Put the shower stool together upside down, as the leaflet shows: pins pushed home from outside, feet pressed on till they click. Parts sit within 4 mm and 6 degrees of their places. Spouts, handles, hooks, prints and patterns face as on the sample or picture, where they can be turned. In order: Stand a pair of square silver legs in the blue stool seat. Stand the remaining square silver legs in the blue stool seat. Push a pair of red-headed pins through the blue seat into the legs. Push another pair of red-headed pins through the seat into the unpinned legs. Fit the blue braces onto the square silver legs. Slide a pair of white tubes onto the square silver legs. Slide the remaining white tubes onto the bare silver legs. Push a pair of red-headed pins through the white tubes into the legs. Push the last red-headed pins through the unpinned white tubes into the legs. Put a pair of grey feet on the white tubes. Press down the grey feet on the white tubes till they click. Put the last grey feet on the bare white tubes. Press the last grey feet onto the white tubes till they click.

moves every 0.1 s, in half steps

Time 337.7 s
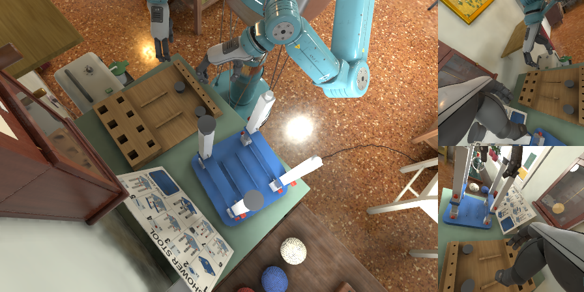C571 R470663385510599500486502401058t515510624i521583626m504583625e449623479 L509639345497600490600503502058t515490624i521417626m504417625e593633341

R500564506499496499500 L496586543499504501500
R500570506 L498594541499506501500
R500572506499498501500 L498600538499506501500
R500572508 L499600534500504500500
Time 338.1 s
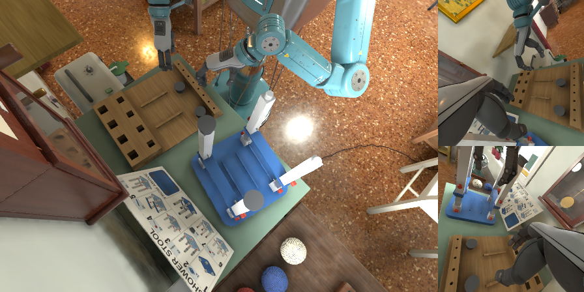C571 R470677386510599500488501401058t515510624i521583626m504583625e451630481 L508659353496599490600504499058t515490624i521417626m504417625e599641347

R502574510500498503500 L497602533501506501500
R502574510500498503500 L496602529503506500500
R503572508499500504500e515526508 L493604523503506500500
R505572510499502504500 L490604520503506500500
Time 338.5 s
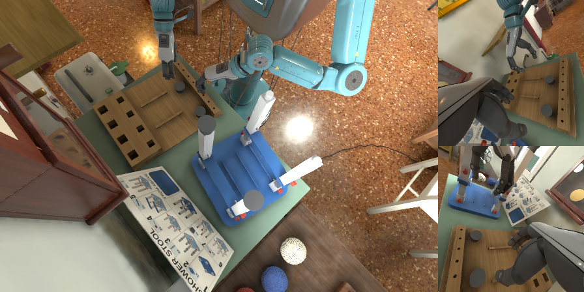C571 R471693388508600500489501401058t515510624i521583626m504583625e454636483 L507680359496600491600504495058t515490624i521417626m504417625e603649355

R506572511500502506500 L485604519504506498500
R506574511 L481602515506506497500
R506572511500502506500 L475602513506508497500
R508570512500502506500 L469600510506508497500
